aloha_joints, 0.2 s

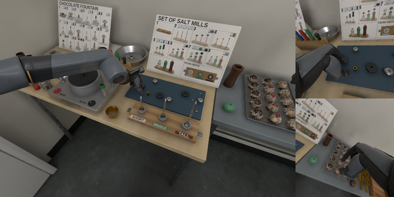R joints 106 131 -96 118 -98 69 -142, 437 -459 1104, 0 -2 -100, 87 -48 0, 11, tips 17 27 124, 25 65 125, 6 44 75, -13 40 66. L joints 76 55 -82 90 -112 41 -104, 619 31 909, -4 -42 -91, -99 -9 8, 11, tips 16 -27 123, 25 -65 125, 6 -44 75, -13 -40 66. Torso joints 639. Base. Head 0 49. Camera 128 0 1392, 66 0 -75, 0 -100 0
[1.333, 0.965, -1.436, 1.566, -1.953, 0.717, -1.810, 0.11, 0.016, -0.027, 0.123, 0.025, -0.065, 0.125, 0.006, -0.044, 0.075, -0.013, -0.040, 0.066, 1.846, 2.286, -1.681, 2.051, -1.702, 1.202, -2.477, 0.11, 0.017, 0.027, 0.124, 0.025, 0.065, 0.125, 0.006, 0.044, 0.075, -0.013, 0.040, 0.066, 0.639, 0.000, 0.000, 0.000, 0.000, 0.851]

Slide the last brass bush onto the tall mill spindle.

[1.339, 0.916, -1.441, 1.554, -1.988, 0.741, -1.767, 0.11, 0.016, -0.027, 0.123, 0.025, -0.065, 0.125, 0.006, -0.044, 0.075, -0.013, -0.041, 0.067, 1.846, 2.286, -1.681, 2.051, -1.702, 1.202, -2.477, 0.11, 0.017, 0.027, 0.124, 0.025, 0.065, 0.125, 0.006, 0.043, 0.074, -0.013, 0.040, 0.066, 0.639, 0.000, 0.000, 0.000, -0.001, 0.851]
